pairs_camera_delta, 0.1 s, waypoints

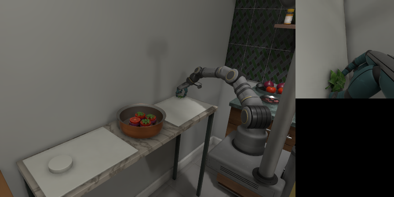R 237 -19 1486, -6 79 62, -100 0 -9, 25, tips 13 13 105, 13 64 105, 5 37 58. Base. Camera 586, 2 -92 -40

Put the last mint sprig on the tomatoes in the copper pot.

position x=+0 y=+0 z=+0 grip=-14 thumb thumb_x=+0 thumb_y=+4 thumb_z=+0 index index_x=+1 index_y=-4 index_z=-1 middle middle_x=+0 middle_y=+0 middle_z=-1 | base forward=+0 left=-1 turn_left=+0.0
